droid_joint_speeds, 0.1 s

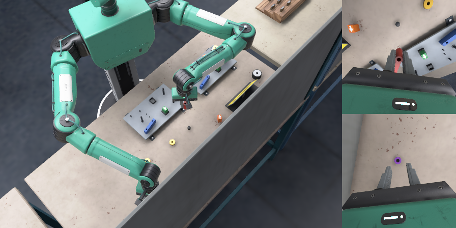R joints 94 22 -111 60 -93 73 -95, 796 -219 935, 20 -18 -96, -69 -72 -1, 36. L joints 86 38 -83 117 89 -96 51, 493 124 1010, 0 1 -100, -47 -88 -1, 17. Torso joints 645. Camera 1210 -255 2420, -44 19 -88, 48 87 -6

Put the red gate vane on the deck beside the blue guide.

[-0.10, -0.08, 0.00, -0.21, 0.00, -0.07, -0.11, 0.68, -0.03, -0.54, -0.09, 0.02, -0.08, 0.03, -0.28, 0.89, 0.026]
